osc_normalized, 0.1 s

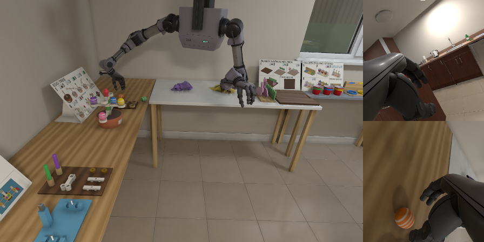R 165 -631 85, 25 41 -88, -97 6 -24, 61, tips 15 9 125, 24 85 125, 5 84 125, -11 40 66, -27 38 59. L 452 422 295, 55 33 -77, -52 -59 -62, 41, tips 15 -19 124, 23 -75 126, 5 -74 125, -11 -40 66, -27 -38 59. Base. Camera 1511 519 733, -81 -34 -48, -41 91 4

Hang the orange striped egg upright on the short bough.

[0.008, 0.001, -0.044, 0.000, 0.000, 0.000, -0.27, 0.000, 0.000, 0.000, 0.000, 0.000, 0.000, 0.000, 0.000, 0.000, 0.000, 0.000, 0.000, 0.000, 0.000, 0.000, 0.000, 0.000, 0.000, 0.000, 0.000, 0.000, 0.15, 0.000, 0.000, 0.000, 0.000, 0.000, 0.000, 0.000, 0.000, 0.000, 0.000, 0.000, 0.000, 0.000, 0.000, 0.000, 0.000, 0.000, 0.000]
